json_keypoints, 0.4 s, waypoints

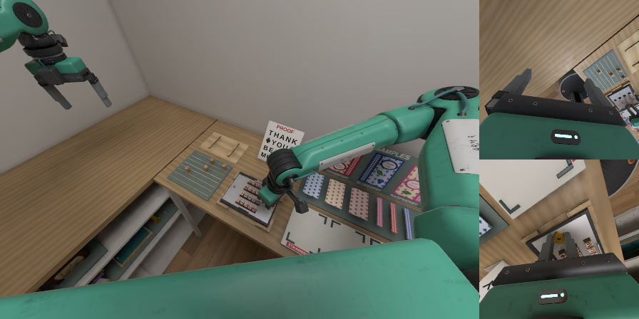R 364 -148 41, 0 0 -100, -55 84 0, 23. L 644 412 298, 0 0 -100, 0 -100 0, 110. Camera 132 -9 564, 65 -8 -76, -12 -99 0
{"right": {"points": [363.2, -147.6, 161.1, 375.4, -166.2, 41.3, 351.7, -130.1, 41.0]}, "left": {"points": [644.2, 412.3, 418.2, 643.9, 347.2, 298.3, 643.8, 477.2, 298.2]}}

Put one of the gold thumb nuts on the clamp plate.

{"right": {"points": [362.9, -147.7, 159.5, 359.0, -163.7, 39.5, 368.3, -131.7, 39.5]}, "left": {"points": [644.4, 412.3, 418.3, 644.3, 347.3, 298.3, 644.2, 477.3, 298.3]}}
